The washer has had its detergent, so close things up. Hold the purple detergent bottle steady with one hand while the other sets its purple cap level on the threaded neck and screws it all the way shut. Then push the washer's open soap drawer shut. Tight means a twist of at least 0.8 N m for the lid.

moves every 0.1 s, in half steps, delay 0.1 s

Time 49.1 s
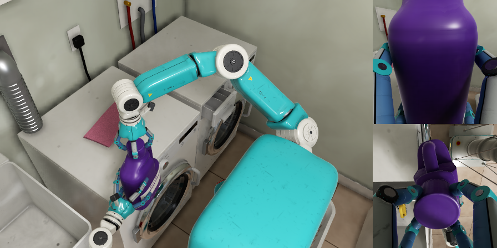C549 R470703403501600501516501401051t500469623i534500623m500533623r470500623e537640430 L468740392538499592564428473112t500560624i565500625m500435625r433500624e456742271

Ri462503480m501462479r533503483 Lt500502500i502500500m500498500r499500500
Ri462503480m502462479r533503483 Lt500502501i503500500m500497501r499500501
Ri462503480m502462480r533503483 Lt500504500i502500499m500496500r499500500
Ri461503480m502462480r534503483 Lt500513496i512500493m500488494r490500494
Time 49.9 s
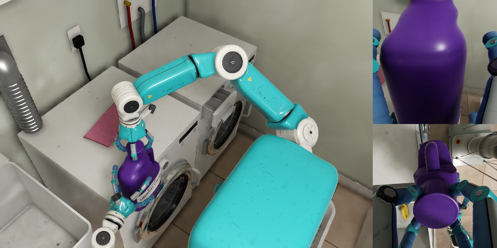C549 R470704403501600500511500401051t500469623i533500623m500534623r469500623e536640430 L468739393535497594565429473126t500583617i590500612m500412613r412500613e457742271

Li496500502m500502501
Li497500502m500502501
hold
R504486501 L501498496
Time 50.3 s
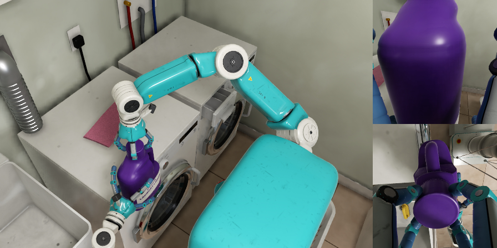C549 R470704403500600501511501401051t500469623i533500623m500534623r469500623e537640430 L468739393535497594566429474126t500589613i589500612m500411612r410500612e457742270

R511486518 L497498483
R520486536 L492496466
R526484556 L488496455e511492461
R531486567 L486496453
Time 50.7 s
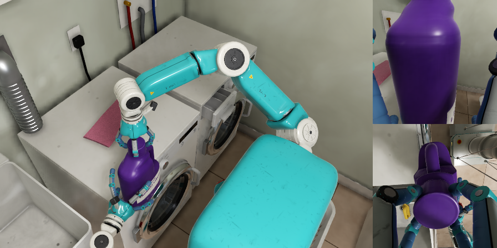C549 R471704407500600500511500401051t500469623i533500623m500534623r469500623e539639433 L467739389534497594565429474126t500589613i589500612m500411612r410500612e458742267

R528476570e534488539 L484496452
R527476574e534492539 L485496450
R526478582500502500500e533498543 L485496448
R526488592500504500500e532506547 L485496450
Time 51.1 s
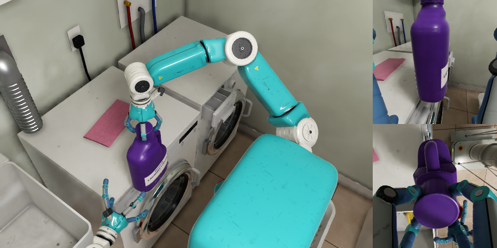C549 R476702422500600500511500401051t500469623i533500623m500534623r469500623e546637443 L463739379534498594565429474126t500589613i589500612m500411612r410500612e461740258

R524488602500506500500e532508547 L486496457
R523488606e529512544 L488498463
R521484606502504500500e525514539 L494498477
R522484604500506500500e524516535
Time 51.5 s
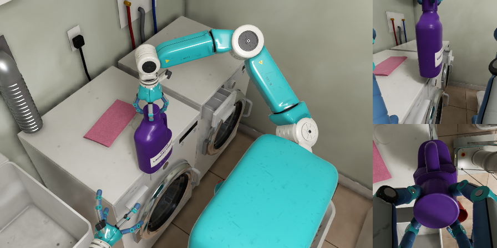C549 R481703444500600500508500400051t500469623i533500623m500534623r469500623e552640453 L460739370535498594565429474126t500589613i589500612m500411612r410500612e465739252

R522486602500506500500e519518532
R524486604500504500500e515520529
R522486604502504500500e509522526
R522486604502506500500e504526523
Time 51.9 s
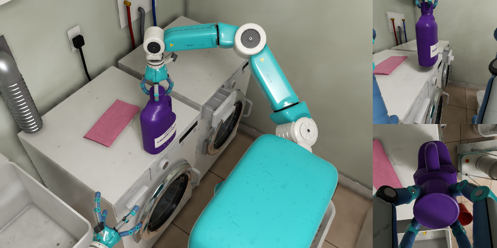C549 R484702467500600500504500400051t500469623i533500623m500534623r469500623e557644461 L459739369535498594565429474126t500589613i589500612m500411612r410500612e466739251

R521486599e498528520
R522488593500504500500e491530515
R520492579500504500500e488528512
R518496568500504500500e484530509
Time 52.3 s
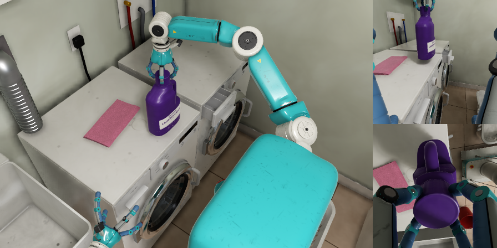C549 R488703490500600500501500400051t500470623i533500623m500534623r469500623e557651466 L459739369535498594565429474126t500589613i589500612m500411612r410500612e466739251

R515500562502504500500e480532507
R516502558e479534504 L503496496
R512504547500502500500e480534500
R510504534500502500500e482530499
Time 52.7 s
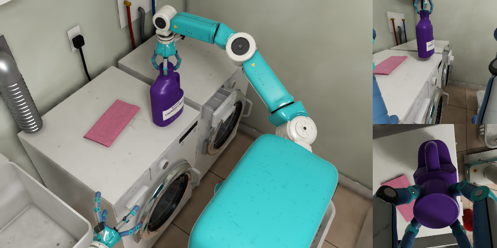C549 R491706505501600500498500400051t500469623i533500623m500534623r469500623e553658468 L460739369535498594565429474126t500589613i589500612m500411612r410500612e466739251

R507508518e490522500
R505508505e498514500
R502508498e500508500
R501506496e500506500 L503496496
